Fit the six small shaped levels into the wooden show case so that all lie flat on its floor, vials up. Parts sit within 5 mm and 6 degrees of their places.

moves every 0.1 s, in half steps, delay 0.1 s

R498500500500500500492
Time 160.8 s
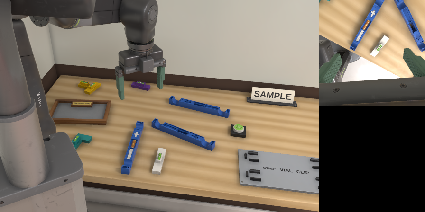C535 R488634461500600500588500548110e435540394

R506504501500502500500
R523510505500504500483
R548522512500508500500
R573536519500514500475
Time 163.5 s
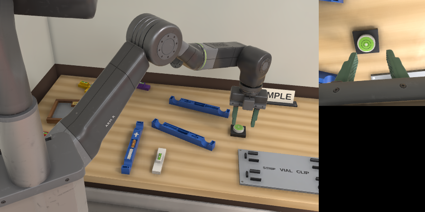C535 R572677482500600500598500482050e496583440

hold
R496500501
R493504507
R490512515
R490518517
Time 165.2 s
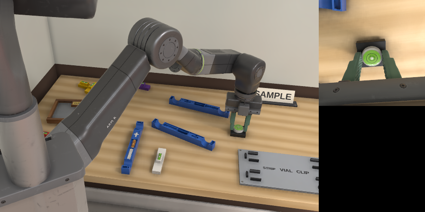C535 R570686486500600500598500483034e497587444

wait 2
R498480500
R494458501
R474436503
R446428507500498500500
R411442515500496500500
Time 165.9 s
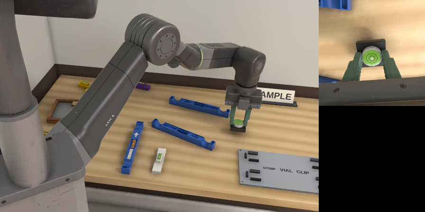C535 R568678487500600500598500483034e494583442

R388468521
R378488522500496500500
R376496520
R374500520500496500500
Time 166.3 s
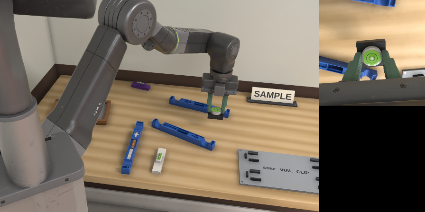C535 R546670491500600500599500485034e479569440

R374500520500496502500
R376498522500496502500
R376498522500496500500
R376498520500496500500
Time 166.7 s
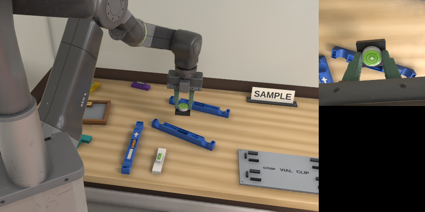C535 R519670495500600500599500488034e464561439

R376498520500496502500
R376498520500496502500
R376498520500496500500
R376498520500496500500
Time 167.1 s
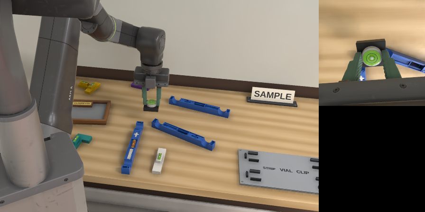C535 R492670500500600500600500491034e450556438

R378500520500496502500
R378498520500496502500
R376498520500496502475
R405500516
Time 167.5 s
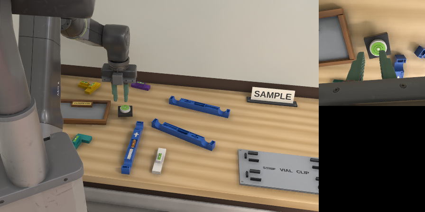C535 R465670505501600500600499494025e438554437

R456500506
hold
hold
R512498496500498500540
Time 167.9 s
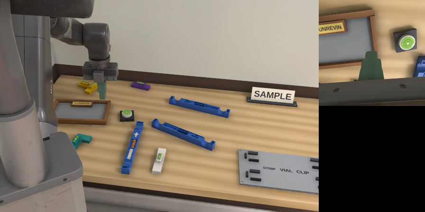C535 R453670507500600500600500495000e433554438

R530498496500496500540
R558500493500492500540
R577504490500488500540
R577518490500486500521
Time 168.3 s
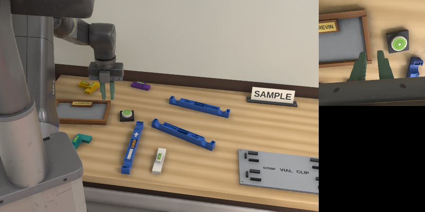C535 R459670507500600500600500498030e436554438

R563532492502486500500
R536534495502490500500
R514526496
R502514498500498498500
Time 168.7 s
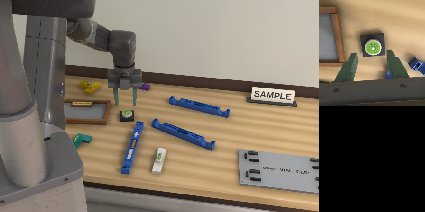C535 R473676505499600500600501508051e442557442

hold
hold
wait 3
R501498496
hold
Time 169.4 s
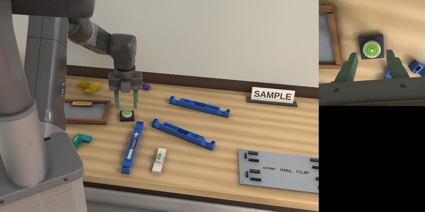C535 R473678505500600500600500509051e443558443

hold
hold
R498508500
R496520501
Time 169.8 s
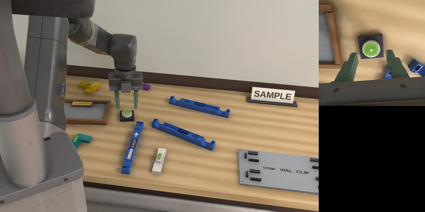C535 R473678505500600500600500509051e443558443

R496526501
R498526500500500500493
R500522498
R500516498
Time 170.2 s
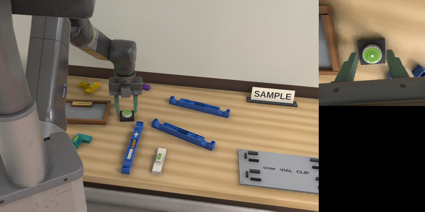C535 R473684506500600499600500509051e443560446

hold
hold
R499498496502500500482
hold
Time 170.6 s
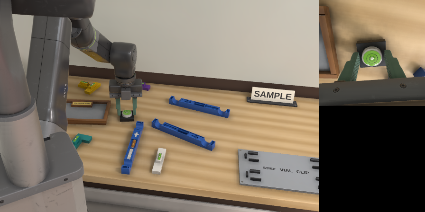C535 R473685506500600500600500509035e444561447

hold
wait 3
R498482498
R496464499
R478440501500502500500
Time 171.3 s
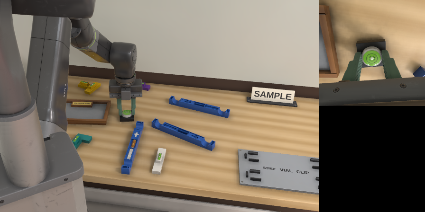C535 R473684505500600500600500509034e443560446

R454428504500504500500
R418442508500506500500
R393466512500508500500
R383488513498510500500
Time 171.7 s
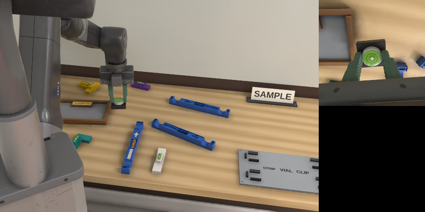C535 R463671507500600500600500506034e437555439

R386500511500510502500
R402514509500508502500
R424520506
R456524504500502500500
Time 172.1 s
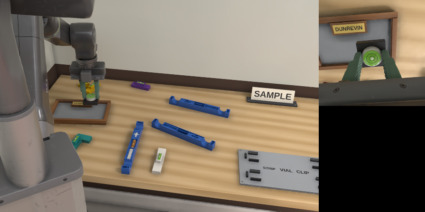C535 R439671509500600500600500499034e427554439

R482522500
R494512497
hold
R500498498
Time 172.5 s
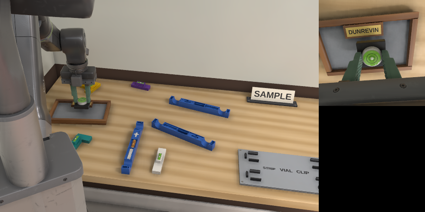C535 R433676510500600500600500498034e424556441

hold
hold
hold
R501504496
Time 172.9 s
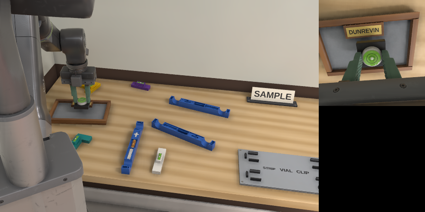C535 R433676510500600500600500498034e424556441

R501510496500502500500
R502516498
R500518498
R500520498
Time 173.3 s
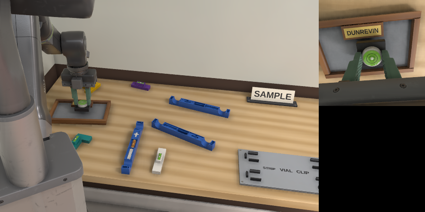C535 R433679510500600499600500497034e424557443

R500518498
R500514498
R500508498
hold
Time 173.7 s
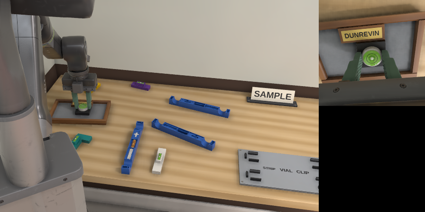C535 R433683510500600500600500497034e424558445

R500500498
hold
hold
R500500498500500500510
R500500498500500500506
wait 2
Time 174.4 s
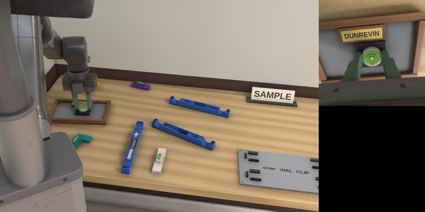C535 R433683510500600500600500497037e424559445

hold
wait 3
R500480498502500500500
R506464503502502500500
R532458526506506499500
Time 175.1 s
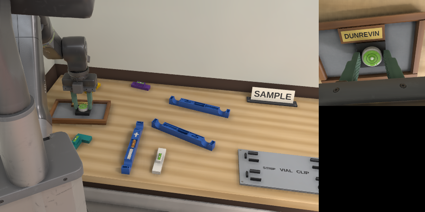C535 R433682510500600500600500497040e424558445

R559462555508510501510
R580476574512516500500
R591490581514520498500
R594496585516520496500
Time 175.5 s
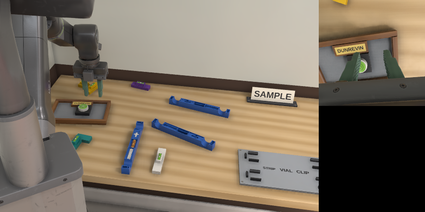C535 R445674521500600506599501489040e429559446

R594496587516520496500
R594498587516522496500
R593500583516520496500
R586504576515516494500
